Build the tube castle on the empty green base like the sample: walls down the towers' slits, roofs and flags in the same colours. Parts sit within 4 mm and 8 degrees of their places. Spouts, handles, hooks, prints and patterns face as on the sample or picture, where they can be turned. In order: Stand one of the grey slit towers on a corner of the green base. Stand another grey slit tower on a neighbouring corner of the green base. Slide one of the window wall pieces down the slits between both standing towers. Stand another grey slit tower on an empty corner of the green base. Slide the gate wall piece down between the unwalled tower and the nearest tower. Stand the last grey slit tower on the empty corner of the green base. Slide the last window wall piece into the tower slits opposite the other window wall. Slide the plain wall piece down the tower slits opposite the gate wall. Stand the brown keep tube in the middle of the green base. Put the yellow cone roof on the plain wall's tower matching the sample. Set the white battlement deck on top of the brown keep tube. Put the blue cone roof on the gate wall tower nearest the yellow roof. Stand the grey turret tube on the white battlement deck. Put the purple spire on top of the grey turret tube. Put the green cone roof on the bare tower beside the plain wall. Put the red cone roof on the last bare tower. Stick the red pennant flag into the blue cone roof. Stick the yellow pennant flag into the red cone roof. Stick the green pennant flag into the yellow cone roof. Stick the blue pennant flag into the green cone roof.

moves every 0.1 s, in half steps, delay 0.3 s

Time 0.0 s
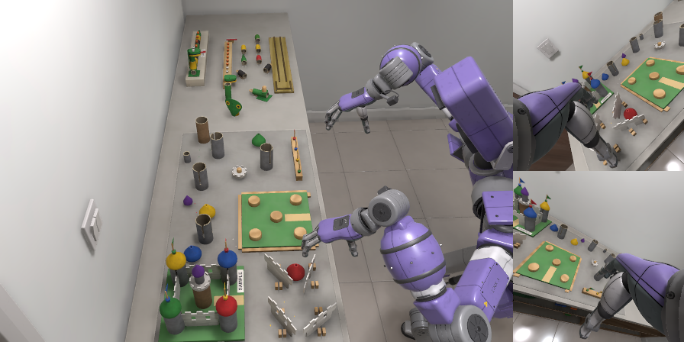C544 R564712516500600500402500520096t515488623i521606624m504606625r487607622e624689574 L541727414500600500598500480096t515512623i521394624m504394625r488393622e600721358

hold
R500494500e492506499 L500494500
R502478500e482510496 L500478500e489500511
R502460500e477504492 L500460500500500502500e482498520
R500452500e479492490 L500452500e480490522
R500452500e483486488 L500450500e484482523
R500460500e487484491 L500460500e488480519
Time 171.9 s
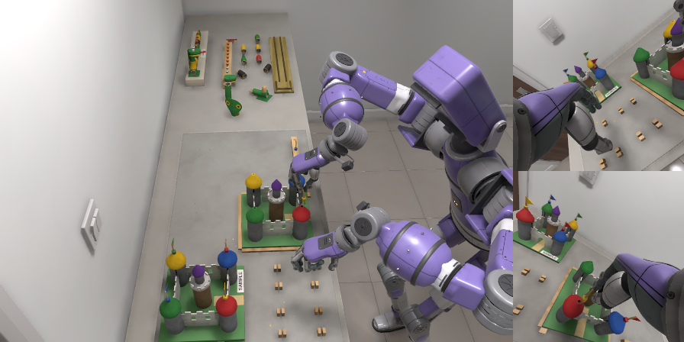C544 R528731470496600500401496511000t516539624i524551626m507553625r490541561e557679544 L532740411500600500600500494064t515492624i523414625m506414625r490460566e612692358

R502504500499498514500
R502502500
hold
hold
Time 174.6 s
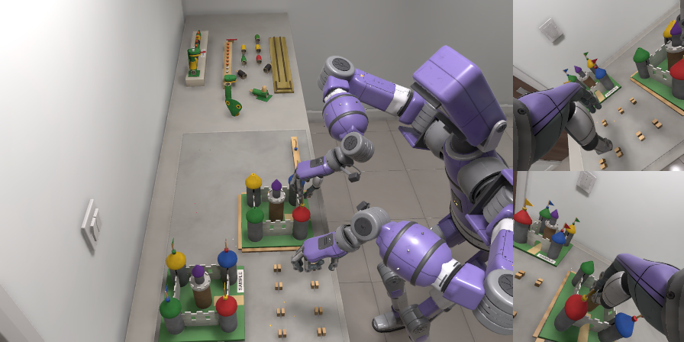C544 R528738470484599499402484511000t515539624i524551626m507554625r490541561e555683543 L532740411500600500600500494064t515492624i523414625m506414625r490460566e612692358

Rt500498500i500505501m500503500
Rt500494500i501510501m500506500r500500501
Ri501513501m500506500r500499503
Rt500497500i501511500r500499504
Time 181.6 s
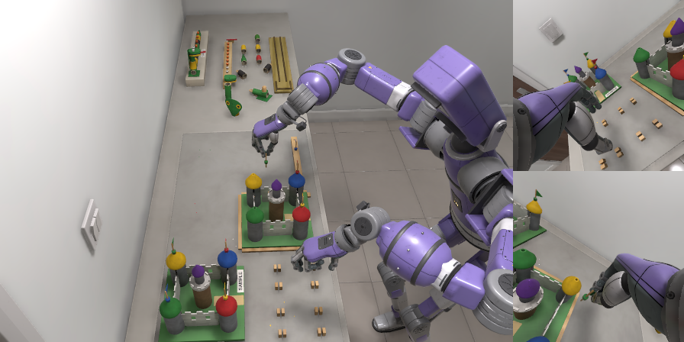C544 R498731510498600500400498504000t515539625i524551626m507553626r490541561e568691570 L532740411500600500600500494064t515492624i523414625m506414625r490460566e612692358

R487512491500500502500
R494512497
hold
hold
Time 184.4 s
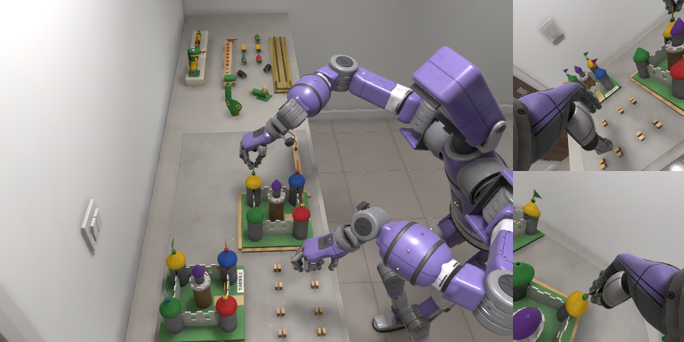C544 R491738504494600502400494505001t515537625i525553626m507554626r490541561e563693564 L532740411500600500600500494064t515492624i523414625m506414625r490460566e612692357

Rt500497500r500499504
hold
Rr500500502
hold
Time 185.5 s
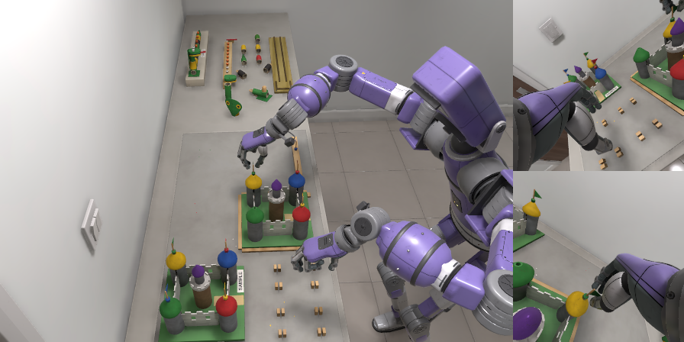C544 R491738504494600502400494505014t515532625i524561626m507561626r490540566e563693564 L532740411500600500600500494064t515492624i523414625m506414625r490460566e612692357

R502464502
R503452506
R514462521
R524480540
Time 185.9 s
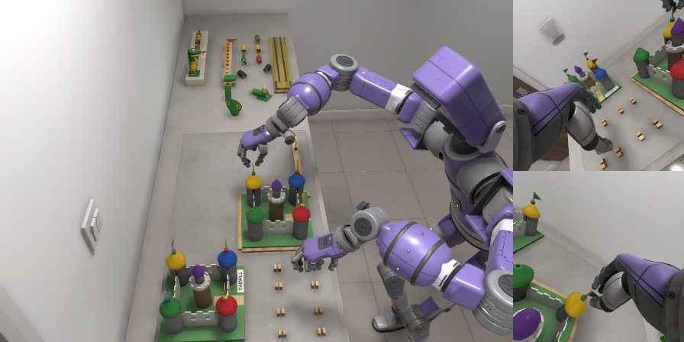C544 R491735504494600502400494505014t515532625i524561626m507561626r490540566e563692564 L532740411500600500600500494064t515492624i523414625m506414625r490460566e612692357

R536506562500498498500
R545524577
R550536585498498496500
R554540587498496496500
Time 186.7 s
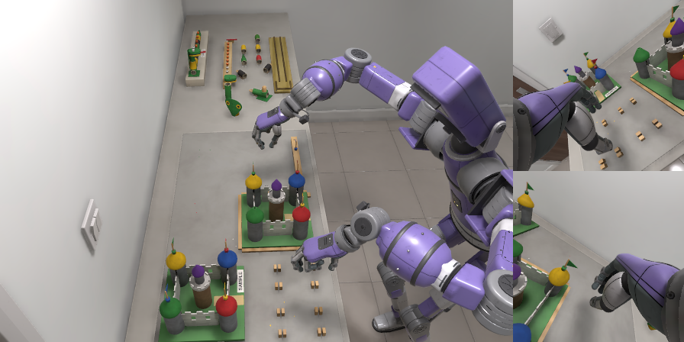C544 R505736527496600501400496503014t515532625i524561626m507561626r490540566e584698585 L532740411500600500600500494064t515492624i523414625m506414625r490460566e612692357

R554542589
R552542587500498496500
R552542587500498496500
R551542581500496498500e587526514 Le498500500
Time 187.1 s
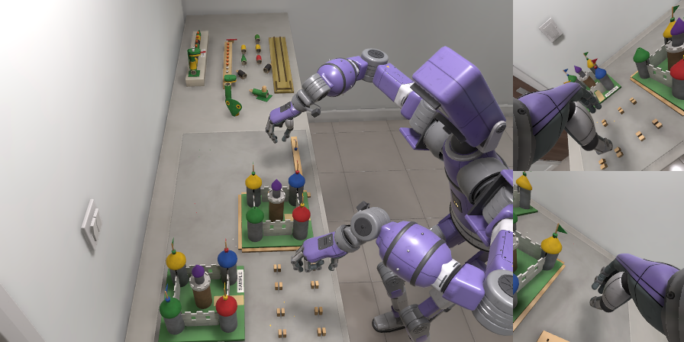C544 R516744545497600500400497501014t515532625i524561626m507561626r490540566e603705594 L532740411500600500600500494064t515492624i523414625m506414625r490460566e612692357

R542544568500498498500
R531546551
R519540532500500498500
R508528517
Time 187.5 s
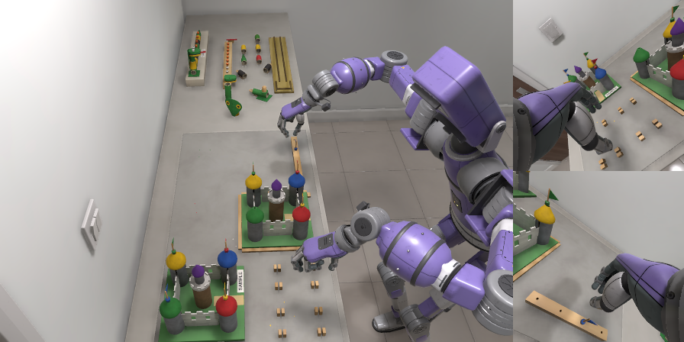C544 R527753563499600500400499499014t515532625i524561626m507561626r490540566e621710597 L532740411500600500600500494064t515492624i523414625m506414625r490460566e612692357

R503516506
hold
R500502500
hold
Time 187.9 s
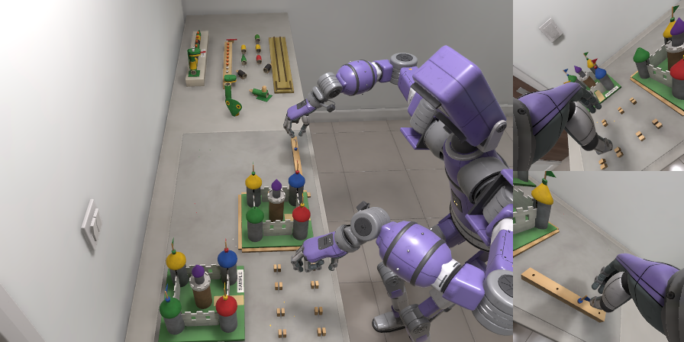C544 R531760569500600500400500499014t515532625i524561626m507561626r490540566e625710597 L532740411500600500600500494064t515492624i523414625m506414625r490460566e612692357

hold
R498510500
R498522498
R498532498
R500534500t500504500i500496500m500496500
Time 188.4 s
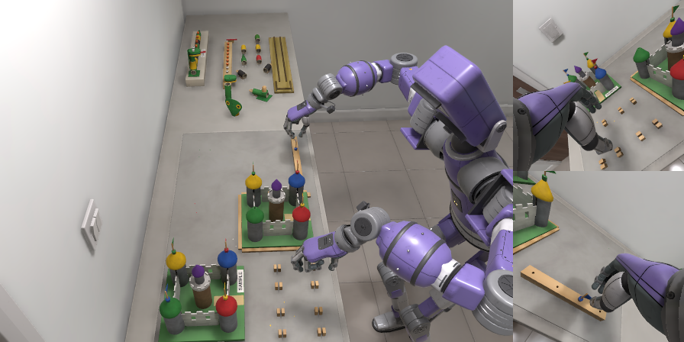C544 R531761569500600500400500499014t515532625i524561626m507561626r490540566e625710597 L532740411500600500600500494064t515492624i523414625m506414625r490460566e612692357

R500526500t500506500i500493500m500494500
R500514500t500506500i500493500m500494500
Rt500506499i500493499m500494499
Rt500506499m500494499
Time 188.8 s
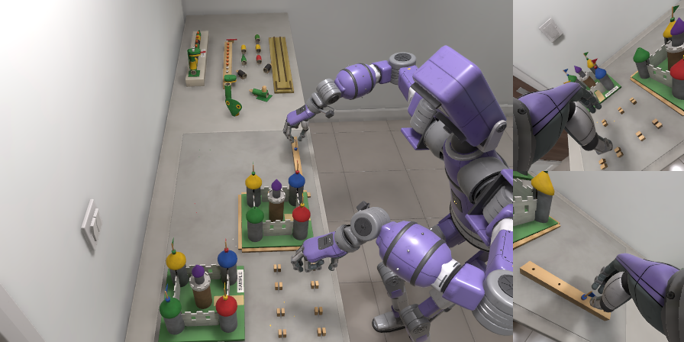C544 R531767569500600500400500499010t515534625i524559626m507559626r490540566e624710597 L532740411500600500600500494064t515492624i523414625m506414625r490460566e612692357

Ri499497499m499498499r500500499
Rt501505498r500500497
hold
Rm500498499r500500497
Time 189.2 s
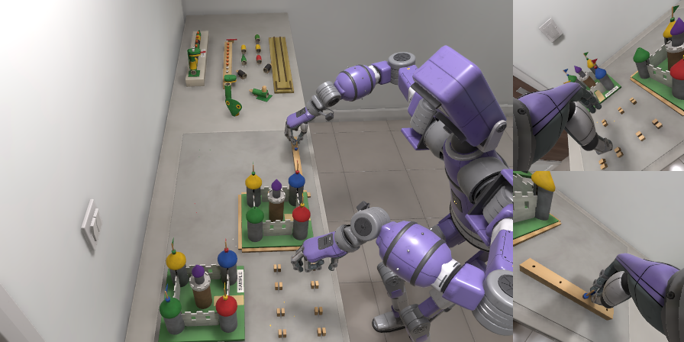C544 R531768569500600500400500499000t515539625i524552626m507553626r490540566e624710597 L532740411500600500600500494064t515492624i523414625m506414625r490460566e612692357

R500498500r500501498
R500490500e504506500
R500476500e506506501
R498458496e502504500
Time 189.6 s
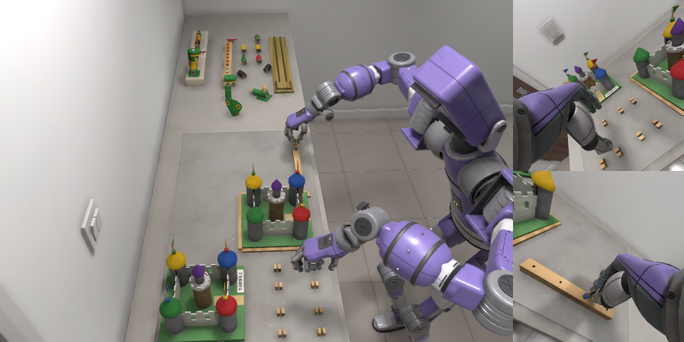C544 R531768569500600500400500499000t515540624i523552626m506554625r490541562e624710597 L532740411500600500600500494064t515492624i523414625m506414625r490460566e612692357

R495444489e492500499
R489440469
R479440446500502500500
R471448423
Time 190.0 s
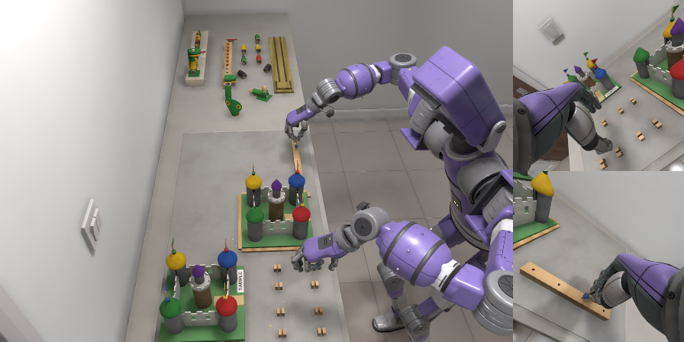C544 R530762568500600500400500499000t515540624i523552626m506554625r490541561e624711597 L532740411500600500600500494064t515492624i523414625m506414625r490460566e612692357

R464454410500502500500
R463458402500502500500
R461458398t500504499r500500499
R462458396500502502500
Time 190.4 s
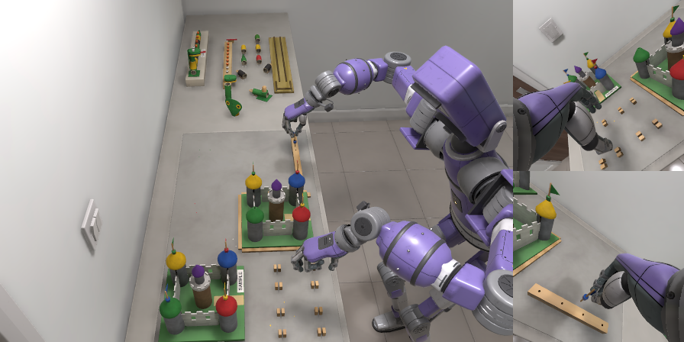C544 R526750556500600500400500500000t515540624i523552626m506554625r490541561e612707596 L532740411500600500600500494064t515492624i523414625m506414625r490460566e612692357

R461458398
R460456396500502502500e405460445
R461458398e409458439
R461458398500502502500e416456432
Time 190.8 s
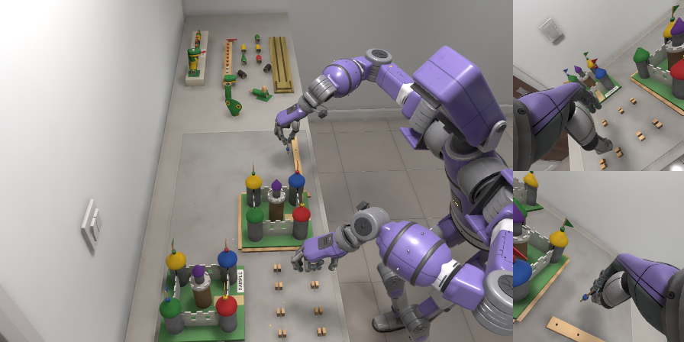C544 R518742535499600500400499501000t515540624i523552626m506554625r490541560e591701589 L532740411500600500600500494064t515492624i523414625m506414625r490460566e612692357

R462460396
R461458398500502502500
R461460398500502502500
R461466398500504502500
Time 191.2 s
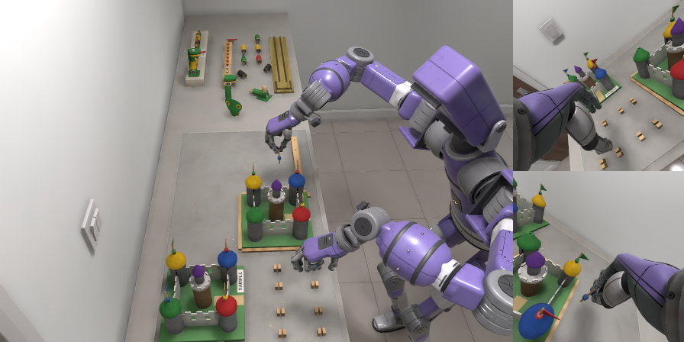C544 R509733514498600500400498503000t515540624i523552626m506554625r490541560e573692575 L532740411500600500600500494064t515492624i523414625m506414625r490460566e612692357

R462478396
R460488392
R462500396500502502500e461482400
R468514413e470494413
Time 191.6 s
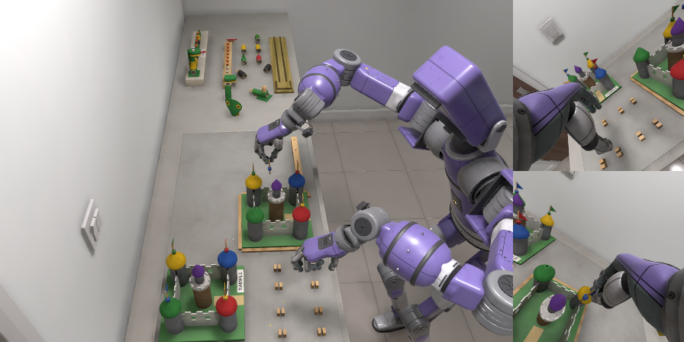C544 R501725493498600501400498505000t515540624i523552626m506554625r490541560e560686556 L532740411500600500600500494064t515492624i523414625m506414625r490460566e612692357

R476524435e478506434
R484528460
R490522479498500502500
R497514492
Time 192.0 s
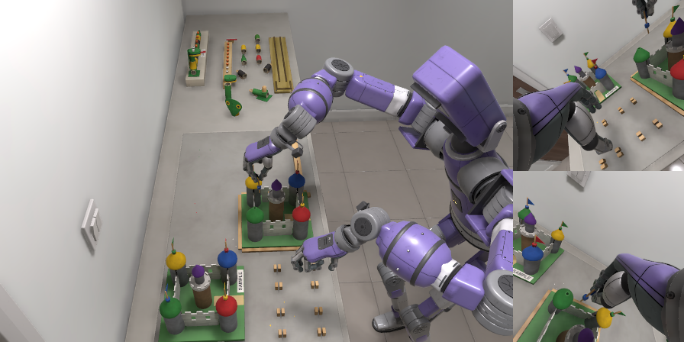C544 R494726473498600501400498506000t515540624i523552626m506554625r490541560e553685538 L532740410500600500600500494064t515492624i523414625m506414625r490460566e612692357

R500508498
hold
hold
R500500500
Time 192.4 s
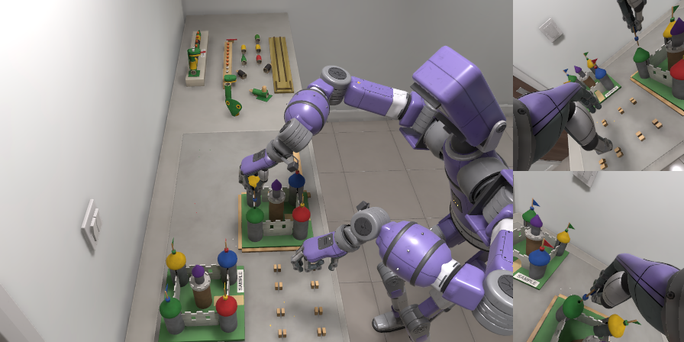C544 R492730469497600500400497506000t515540624i523552626m506554625r490541560e552687536 L532740411500600500600500494064t515492624i523414625m506414625r490460566e612692357

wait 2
R500502500502500502500
R502504500501502506500
R502506500
R502510500500500504500
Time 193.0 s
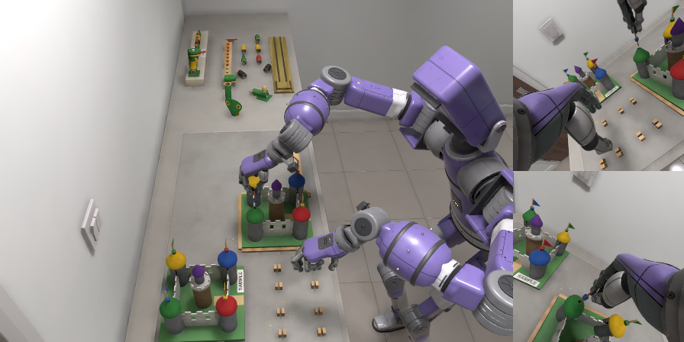C544 R492731469497600500400497506000t515540624i523552626m506554625r490541560e552687536 L532740411500600500600500494064t515492624i523414625m506414625r490460566e612692357

R500514500
R500518500t499503499
R500522500
R500526500
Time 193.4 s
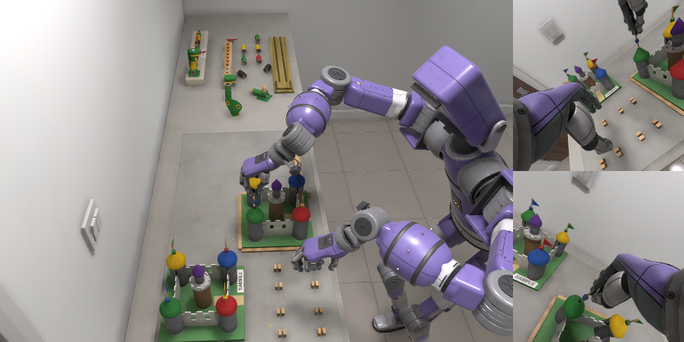C544 R492733469493600500400493506000t515540624i523552626m506554625r490541560e552688536 L532740411500600500600500494064t515492624i523414625m506414625r490460566e612692357

R500520500
R500512500
hold
hold
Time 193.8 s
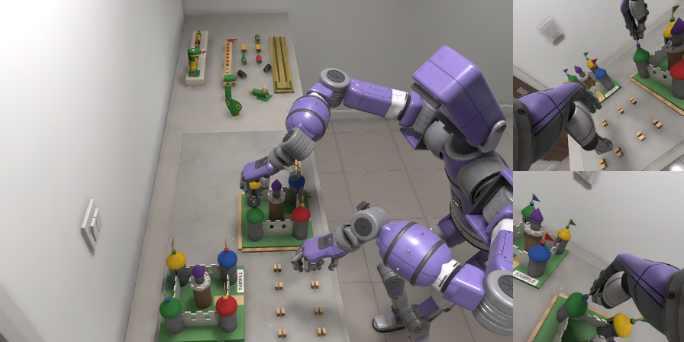C544 R492737469494600500400494506000t514539624i523552626m506554625r490541560e552690537 L532740411500600500600500494064t515492624i523414625m506414625r490460566e612692357

hold
R500502500t501503499
R500504500t500502499i500499499m500499499
Rt500501500i500499500m500499500
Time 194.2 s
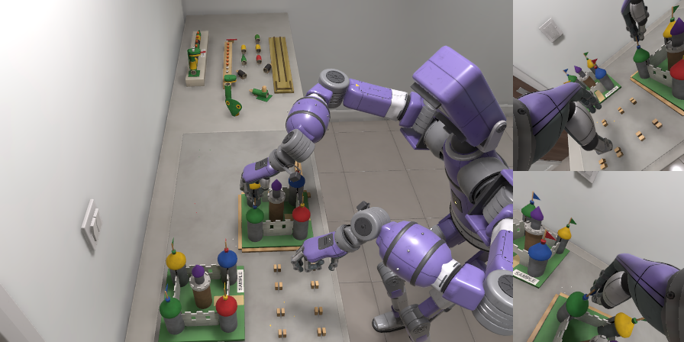C544 R492738469493600500400493506000t514539624i523552626m506554625r490541560e552690537 L532740411500600500600500494064t515492624i523414625m506414625r490460566e612692357

R500502500t500499500i500501500m500501500
Rt500499500i500502500m500502500
Rt500498500i500502500m500503500
Rt500497500i500503500m500503500
Rt500494500i500508500m500506500r500499502
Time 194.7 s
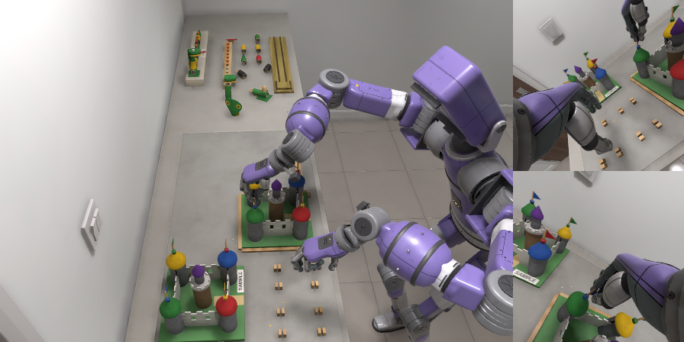C544 R492738469494600500400494506001t514538624i523553625m506555625r490541560e552690537 L532740411500600500600500494064t515492624i523414625m506414625r490460566e612692357

Rt501496500i500507500r500499504
Rm500503500r500499504
Rt501499500r500500503
hold
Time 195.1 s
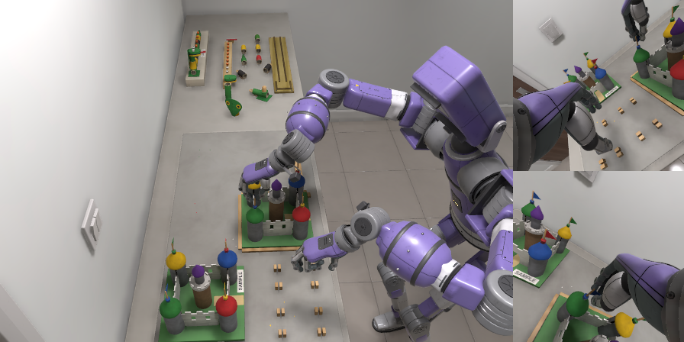C544 R492738469494600500400494506012t514533624i523560625m506561625r490540562e552690537 L532740411500600500600500494064t515492624i523414625m506414625r490460566e612692357

Rr500500501
R500498500
hold
R500496500
R500488500
R500478500t500497500i500503500m500503500
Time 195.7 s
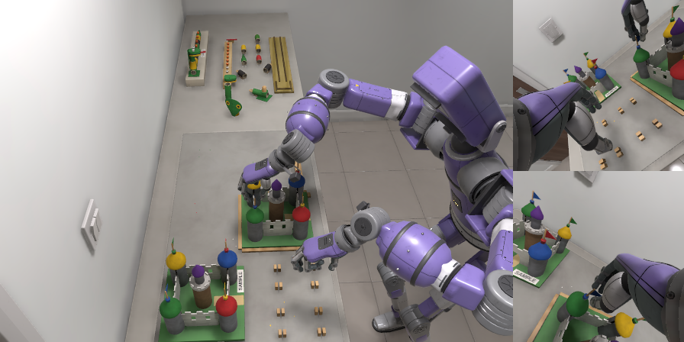C544 R492738469494600500400493506014t515532624i523561625m506561625r490540566e552690537 L532740411500600500600500494064t515492624i523414625m506414625r490460566e612692357

R502462502t500491500i500509500m500509500
R505448507t500487500i500512500m500512500
R516446524t500490500
R526454545500498498500
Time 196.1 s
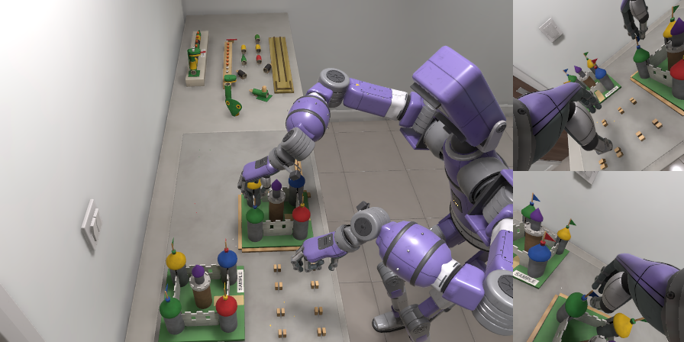C544 R493735469494600500400494506017t515531624i523563625m506563625r490540566e552688537 L532740411500600500600500494064t515492624i523414625m506414625r490460566e612692357

R540468566500496498500
R549476579500496498500
R556482588500496496500
R558482590500496496500
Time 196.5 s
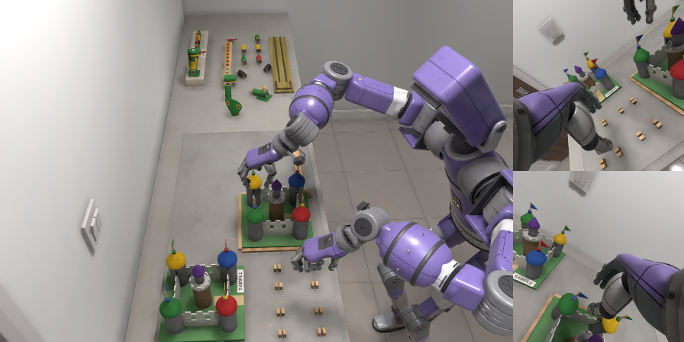C544 R496724475494600500400494506039t515519624i524574625m506574625r490540566e556684546 L532740411500600500600500494064t515492624i523414625m506414625r490460566e612692357

R558484592500496496500
R560486592501496494500e562508586
R559486594501494494500e569512583
R558484592
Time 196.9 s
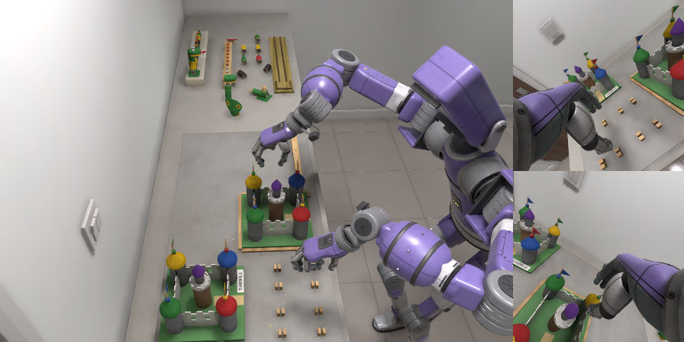C544 R508720493495600500400495502040t515519624i524574625m506574625r490540566e565685564 L532740411500600500600500494064t515492624i523414625m506414625r490460566e612692357

R558484592500496496500
R556488588500496496500
R547502573500496496500
R535512556500496496500
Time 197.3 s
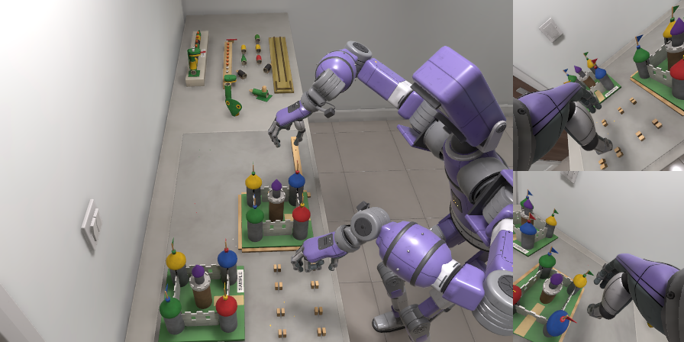C544 R521717512497600500400497499040t515519624i524574625m506574625r490540566e580689581 L532740411500600500600500494064t515492624i523414625m506414625r490460566e612692357

R519518532
R510518517
R503512506
R502506502
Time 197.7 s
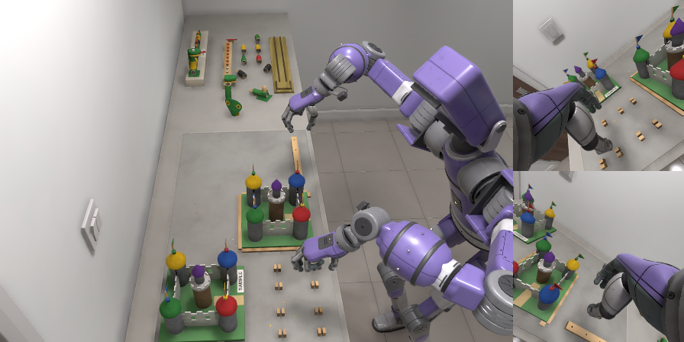C544 R530718526499600500400499496040t515519624i524574625m506574625r490540566e592696589 L532740411500600500600500494064t515492624i523414625m506414625r490460566e612692357

hold
R500502500
hold
hold
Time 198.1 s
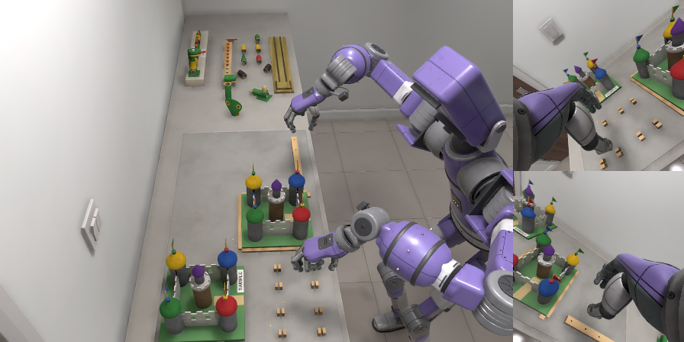C544 R531720527500600500400500496040t515519624i524574625m506574625r490540566e593697590 L532740411500600500600500494064t515492624i523414625m506414625r490460566e612692357

hold
hold
hold
hold
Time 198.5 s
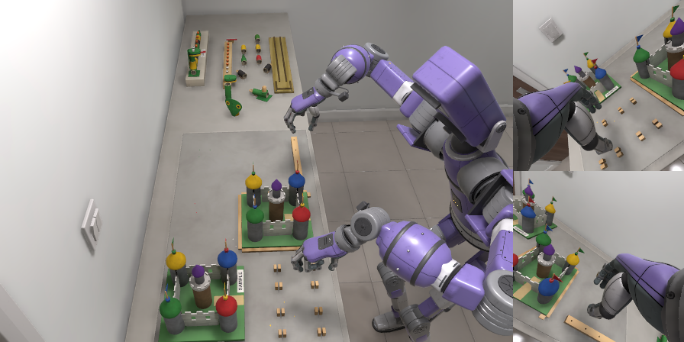C544 R531720527500600500400500496040t515519624i524574625m506574625r490540566e593697590 L532740411500600500600500494064t515492624i523414625m506414625r490460566e612692357

hold
hold
hold
hold
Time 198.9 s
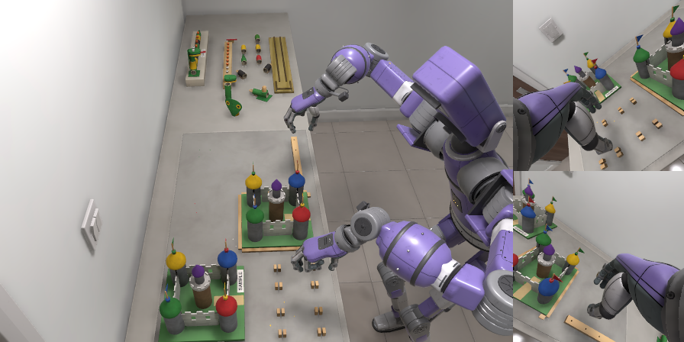C544 R531720527500600500400500496040t515519624i524574625m506574625r490540566e593697590 L532740411500600500600500494064t515492624i523414625m506414625r490460566e612692357

done
